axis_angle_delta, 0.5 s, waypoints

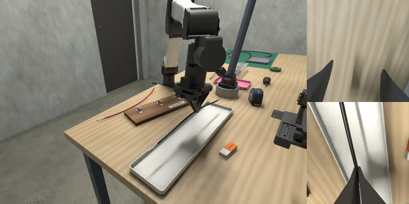R 344 24 82, 14 1 -99, 4 100 2, 3. L 398 295 112, -5 2 -100, 0 100 2, 75. Camera 773 229 351, -65 -60 -46, -66 75 -3

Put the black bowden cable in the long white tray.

right position: 0.8 1.2 -5.8; rotation: -0.62 0.53 0.58 3.1; gripper: 0.0
